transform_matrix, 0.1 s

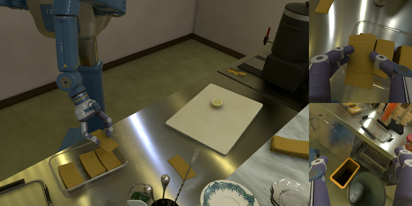R 624 -322 166, 29 81 -52, 94 -12 33, 126, tips 0 -75 146, 12 74 147, -12 74 147. L 590 265 116, 32 52 -80, 81 -58 -5, 34, tips 0 26 145, 12 -20 145, -12 -31 147. Camera 1290 490 816, -80 -5 -60, -9 100 4
right matrix: -0.199 0.937 0.286 0.624 0.580 -0.122 0.805 -0.322 0.790 0.326 -0.519 0.166; gripper: 0.126; thumb: 0.000 -0.075 0.146; index: 0.012 0.074 0.147; middle: -0.012 0.074 0.147
left matrix: 0.490 0.813 0.315 0.590 0.631 -0.580 0.515 0.265 0.602 -0.053 -0.797 0.116; gripper: 0.034; thumb: 0.000 0.026 0.145; index: 0.012 -0.020 0.145; middle: -0.012 -0.031 0.147

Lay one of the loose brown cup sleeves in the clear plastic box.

right matrix: -0.199 0.937 0.286 0.624 0.580 -0.122 0.805 -0.322 0.790 0.326 -0.519 0.165
left matrix: 0.578 0.714 0.396 0.622 0.537 -0.698 0.474 0.246 0.614 -0.061 -0.787 0.107; gripper: 0.019; thumb: 0.000 0.017 0.143; index: 0.012 -0.019 0.145; middle: -0.012 -0.020 0.145
